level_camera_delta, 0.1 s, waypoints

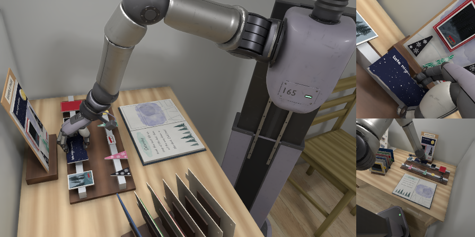R -239 587 583, 0 100 0, -94 0 -35, 33, tips 12 16 104, 20 62 105, 5 61 104, -9 34 53. Base. Camera 623, 7 61 79, 99 -11 0

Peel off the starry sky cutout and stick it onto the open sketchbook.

R500497500500500500502t500498500i500502500m500502500r500500499 B500500500
